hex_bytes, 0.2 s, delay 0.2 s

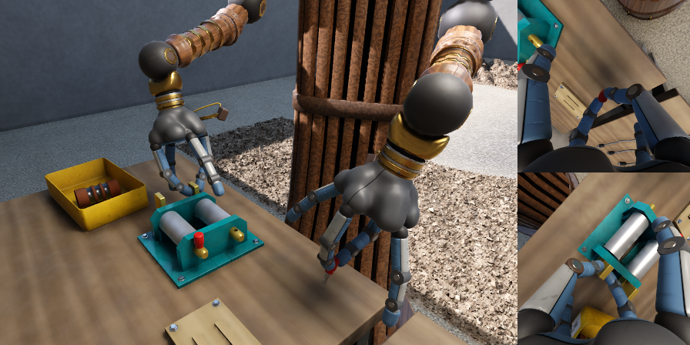R -153 398 718, 22 93 -28, -78 0 -63, 5, tips 0 -12 178, 116 0 177, -2 12 179, -116 0 177. L 124 398 468, -39 92 1, 75 31 59, 10, tips 0 14 177, 115 0 177, 0 -15 178, -116 0 177. Base. Camera 482, 0 45 89, 100 1 0

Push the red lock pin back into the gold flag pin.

8098037B5803809801F2E8007E07FF8008008007FB81C80280080080090A7948277A17D17F3FF9800800800800800800800800800800800800800800800
